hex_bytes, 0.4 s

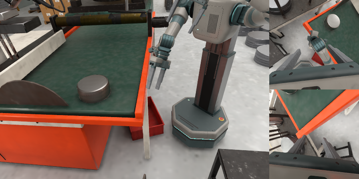R 58 584 798, -33 86 -39, 69 50 53, 70. L 201 276 882, -45 89 -8, -75 -32 58, 115. Camera 1612, -5 60 80, 100 8 0

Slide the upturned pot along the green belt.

AFE53581A84D8BC4727418EF8548C084C8975ED1A0
